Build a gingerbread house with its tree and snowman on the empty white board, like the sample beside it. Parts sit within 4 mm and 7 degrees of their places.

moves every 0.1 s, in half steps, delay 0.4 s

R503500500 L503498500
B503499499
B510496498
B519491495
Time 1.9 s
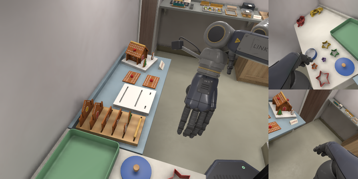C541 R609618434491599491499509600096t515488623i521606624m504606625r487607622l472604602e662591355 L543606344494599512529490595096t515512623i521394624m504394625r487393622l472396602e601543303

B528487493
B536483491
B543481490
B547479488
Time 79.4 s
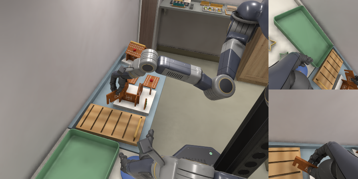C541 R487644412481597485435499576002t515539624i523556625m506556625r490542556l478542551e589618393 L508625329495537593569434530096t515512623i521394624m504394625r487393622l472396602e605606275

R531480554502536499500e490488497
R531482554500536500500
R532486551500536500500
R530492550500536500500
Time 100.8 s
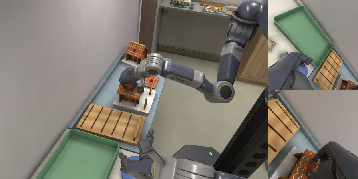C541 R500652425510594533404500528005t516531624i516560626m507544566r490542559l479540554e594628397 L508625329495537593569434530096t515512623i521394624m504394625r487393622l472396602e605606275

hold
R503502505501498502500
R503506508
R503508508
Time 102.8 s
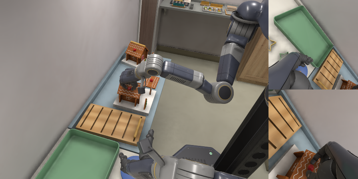C541 R500654427509593536403501524010t516529624i516563625m507544567r490541560l479540554e594630399 L508625329495537593569434530096t515512623i521394624m504394625r487393622l472396602e605606275

Rt498496500r500500502l500500502
Rt498496500m499501502r500500502
Rl500500502
R503494500t498494501i500501500
R502482496r500499501
R501468494497500502500t499498500l501499501e495482486
R505456497490506507500t501504500r500499501e494476482
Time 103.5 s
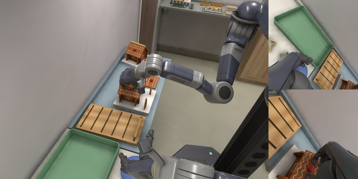C541 R500653427509593536403501524017t516524624i515568626m507543573r490541564l478540558e594630399 L508625329495537593569434530096t515512623i521394624m504394625r487393622l472396602e605606275

R513456508484510512500t501506500
R524466527479514512500
R532480546476516515500
R540494560473516517500
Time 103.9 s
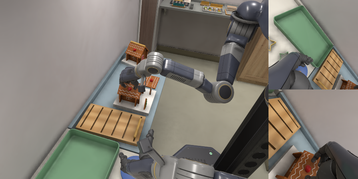C541 R500650427509593535403500524023t514519625i515569626m506543574r490541565l478540559e594628397 L508625329495537593569434530096t515512623i521394624m504394625r487393622l472396602e605606275

R546506568473518517500
R550514570472518515500e520520508
R551522572472516515500e519520509
R552526576473518517500e517524517
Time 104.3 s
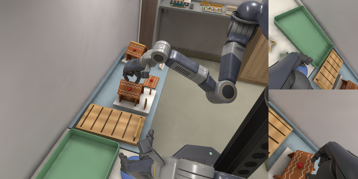C541 R504643431503598520406495534017t515524625i515569626m506543574r490540566l479539560e596627396 L508625329495537593569434530096t515512623i521394624m504394625r487393622l472396602e605606275

R551530579473518517500e515528521
R553536578472518515500
R552540576472518515500
R551542574473518517500
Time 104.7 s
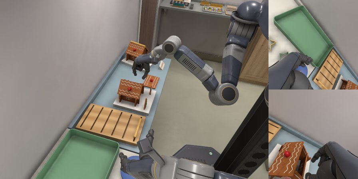C541 R514646445491600499412493547017t515524625i515569626m506543574r490540566l479539560e600632398 L508625329495537593569434530096t515512623i521394624m504394625r487393622l472396602e605606275

R548544571473516517500
R544548565473516517500
R535552553474516516500
R527552537476516515500
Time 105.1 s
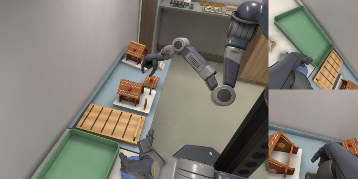C541 R525654461477595480421494561017t515524625i515569626m506543574r490540566l479539560e603638403 L508625329495537593569434530096t515512623i521394624m504394625r487393622l472396602e605606275

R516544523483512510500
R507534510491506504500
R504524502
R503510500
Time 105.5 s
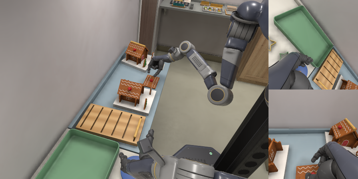C541 R534664475462586465430497571017t515524625i515569626m506543574r490540566l479539560e604643408 L508625329495537593569434530096t515512623i521394624m504394625r487393622l472396602e605606275

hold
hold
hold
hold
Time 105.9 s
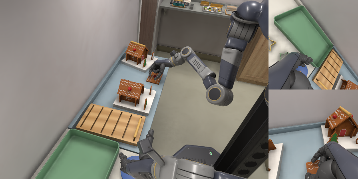C541 R535672477456581461434501575017t515524625i515569626m506543574r490540566l479539560e604642408 L508625329495537593569434530096t515512623i521394624m504394625r487393622l472396602e605606275

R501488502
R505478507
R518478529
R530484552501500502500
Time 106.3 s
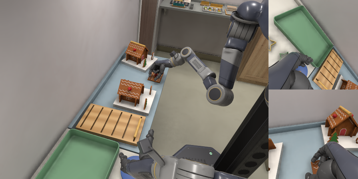C541 R535672477456581461434501575017t515524625i515569626m506543574r490540566l479539560e604642408 L508625329495537593569434530096t515512623i521394624m504394625r487393622l472396602e605606275

R535498563501502502500
R535510559500502500500
R521520537
R508524511
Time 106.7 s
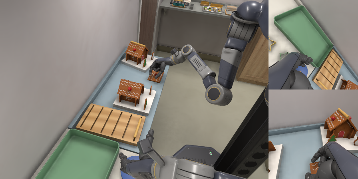C541 R537669480456581461434500575017t515524625i515569626m506543574r490540566l479539560e603644411 L508625329495537593569434530096t515512623i521394624m504394625r487393622l472396602e605606275

R503516500
hold
hold
hold
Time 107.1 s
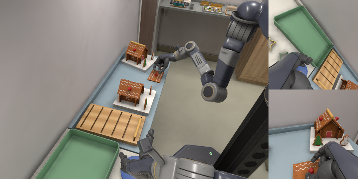C541 R543670491455581462435500576017t515524625i515569626m506543574r490540566l479539560e603649421 L508625329495537593569434530096t515512623i521394624m504394625r487393622l472396602e605606275

R500508503
R500516503
R498518501
R499516498
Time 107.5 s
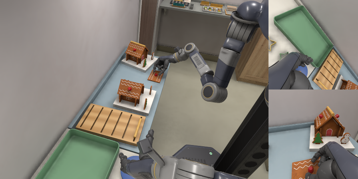C541 R543672491456581462435500576017t515524625i515569626m506543574r490540566l479539560e603649420 L508625329495537593569434530096t515512623i521394624m504394625r487393622l472396602e605606275

R500510500
R501504502
Rt500500499
hold
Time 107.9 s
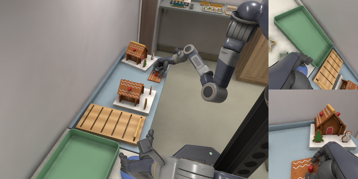C541 R543676491455581462435500576017t515524625i515569626m506543574r490540566l479539560e603649420 L508625329495537593569434530096t515512623i521394624m504394625r487393622l472396602e605606275

Rt499505500i500494500
Rt499504500
Rt499504500i500493499
Rt499505500i500492500
hold
Rt499505500i500499500
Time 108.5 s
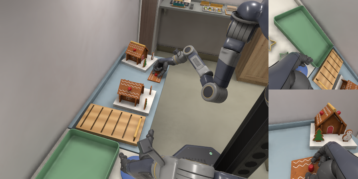C541 R542677491455581462435500576016t515525624i515568626m506543574r490540566l479539560e603648419 L508625329495537593569434530096t515512623i521394624m504394625r487393622l472396602e605606275

Rt500505500
Rt500504499i501492498
Rt500507497i502486496m500500497r500500498l500500498
Rt500511496i503483495r500500497
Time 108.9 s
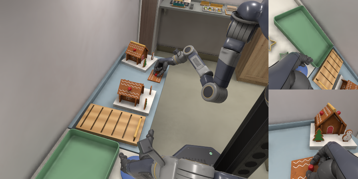C541 R542676491455581462435500576006t515531625i515561626m506543574r490540566l479539560e603648419 L508625329495537593569434530096t515512623i521394624m504394625r487393622l472396602e605606275

R501500502i502485495m500500497r500500497l501500497
R503490500i502487496m500500497r500500497
R503478500t500510497i502489496m500500497r500500497l501501497
R501470502t500507498i501493498m500500497r500500497
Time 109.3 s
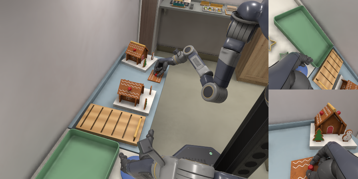C541 R542677491456581462435500576005t516531624i516559626m506544573r490540565l479539559e603649419 L508625329495537593569434530096t515512623i521394624m504394625r487393622l472396602e605606275

R501468502t500506498i501494498m500500497r500500497l500500498
R503468500498502501500t501507498m500500497r500501498l500501498
R501472502497506500500
R499480498493510497500l500501500
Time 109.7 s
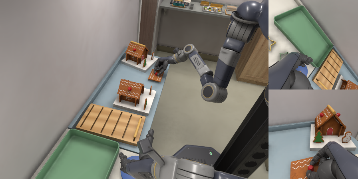C541 R542674491456581462435500576005t515531624i516558626m506544569r490540561l479540555e603649419 L508625329495537593569434530096t515512623i521394624m504394625r487393622l472396602e605606275

R497486495492514496500
R494486492489516495500
R492486489489518495500
R491486487489522495500
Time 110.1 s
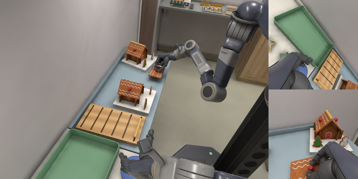C541 R542667491455581462437501578006t515530624i516558626m506544566r491541559l479541553e603649421 L508625329495537593569434530096t515512623i521394624m504394625r487393622l472396602e605606275

R486486483488522494500
R482484478487524492500
R481484477485526493500
R479482473485528493500
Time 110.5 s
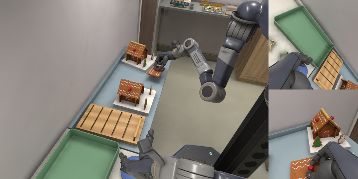C541 R540664489453579462448510585006t515530624i516558626m506544566r491541559l479541554e599646417 L508625329495537593569434530096t515512623i521394624m504394625r487393622l472396602e605606275

R476482470484530492500
R475482469484530492500
R474484467484530492500
R473484465484530492500
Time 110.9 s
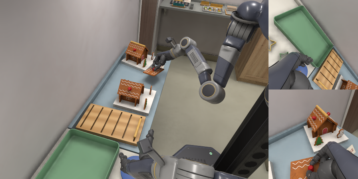C541 R536661484449578463466521592006t515530624i516558626m506544566r491541559l479541554e594639409 L508625329495537593569434530096t515512623i521394624m504394625r487393622l472396602e605606275

R473484465483530490500
R473484465481532491500
R473484465483532493500
R472486464484530492500
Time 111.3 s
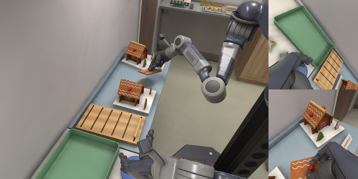C541 R529657476446577466490534593006t515530624i516558626m506544566r491541559l479541554e589627399 L508625329495537593569434530096t515512623i521394624m504394625r487393622l472396602e605606275

R473488465484530492500
R473488465484532492500
R474488467481532491500
R474490467481530491500
